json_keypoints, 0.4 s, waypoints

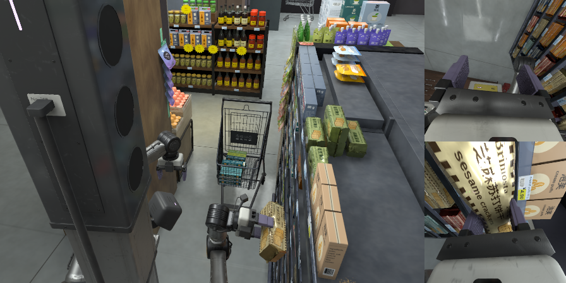R 275 -378 1393, -10 -99 -12, 0 -12 99, 49. L 557 5 1362, 0 0 -100, 0 -100 0, 94. Base. Camera -427 -256 2203, 83 8 -55, 9 -100 -1
{"right": {"points": [286.4, -259.4, 1407.5, 275.1, -373.6, 1358.2, 274.8, -382.2, 1427.1]}, "left": {"points": [556.9, 4.7, 1481.5, 557.0, -52.3, 1361.5, 556.9, 61.7, 1361.5]}, "base": [0.0, 0.0, 0.000]}

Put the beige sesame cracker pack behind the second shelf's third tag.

{"right": {"points": [288.7, -304.4, 1403.8, 276.9, -412.5, 1343.0, 275.8, -428.2, 1408.0]}, "left": {"points": [556.9, 4.6, 1481.6, 557.0, -52.4, 1361.6, 557.0, 61.6, 1361.6]}, "base": [0.2, 0.0, 0.000]}
